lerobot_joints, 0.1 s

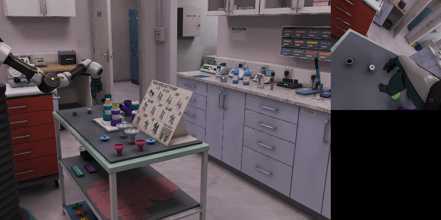R joints 35 35 71 55 -81 -43, 555 -431 139, 0 0 -100, 83 55 0, 42, tips 15 18 124, 24 76 125, 6 76 125, -10 40 66, -21 39 60. Torso joints 427. Base. Camera -1286 -1572 613, 91 32 -26, 33 -94 0
{"j1.pos": 34.7, "j2.pos": 34.5, "j3.pos": 70.7, "j4.pos": 55.0, "j5.pos": -80.7, "j6.pos": -42.9, "grip.pos": 44, "thumb_x.pos": 14.9, "thumb_y.pos": 18.1, "thumb_z.pos": 124.1, "index_x.pos": 23.6, "index_y.pos": 75.6, "index_z.pos": 125.1, "middle_x.pos": 5.8, "middle_y.pos": 75.6, "middle_z.pos": 124.9, "ring_x.pos": -9.6, "ring_y.pos": 40.0, "ring_z.pos": 65.6, "little_x.pos": -21.2, "little_y.pos": 38.9, "little_z.pos": 59.7, "t1.pos": 427.5, "forward.pos": 0.0, "left.pos": 0.0, "turn_left.pos": 0.0}

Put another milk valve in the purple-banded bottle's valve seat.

{"j1.pos": 35.0, "j2.pos": 29.3, "j3.pos": 68.1, "j4.pos": 50.5, "j5.pos": -78.3, "j6.pos": -44.2, "grip.pos": 44, "thumb_x.pos": 14.9, "thumb_y.pos": 18.0, "thumb_z.pos": 124.1, "index_x.pos": 24.4, "index_y.pos": 75.3, "index_z.pos": 125.0, "middle_x.pos": 5.8, "middle_y.pos": 75.0, "middle_z.pos": 125.5, "ring_x.pos": -9.6, "ring_y.pos": 40.0, "ring_z.pos": 65.7, "little_x.pos": -21.1, "little_y.pos": 38.9, "little_z.pos": 59.9, "t1.pos": 427.5, "forward.pos": 0.0, "left.pos": 0.1, "turn_left.pos": 0.0}
